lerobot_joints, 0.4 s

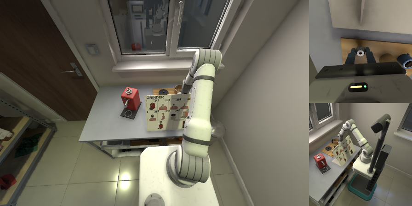R joints 15 51 99 0 30 155, 591 -141 843, -1 0 -100, -18 98 0, 31. Torso joints 575. Base. Camera 0 146 1600, 62 -3 -79, -5 -100 0
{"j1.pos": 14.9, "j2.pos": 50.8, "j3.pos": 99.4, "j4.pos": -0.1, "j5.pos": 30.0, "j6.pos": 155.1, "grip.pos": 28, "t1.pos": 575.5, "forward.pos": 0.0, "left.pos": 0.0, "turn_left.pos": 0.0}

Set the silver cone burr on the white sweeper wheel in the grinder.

{"j1.pos": 11.0, "j2.pos": 40.9, "j3.pos": 102.6, "j4.pos": -0.1, "j5.pos": 36.7, "j6.pos": 155.1, "grip.pos": 23, "t1.pos": 575.5, "forward.pos": 0.0, "left.pos": 0.0, "turn_left.pos": 0.0}
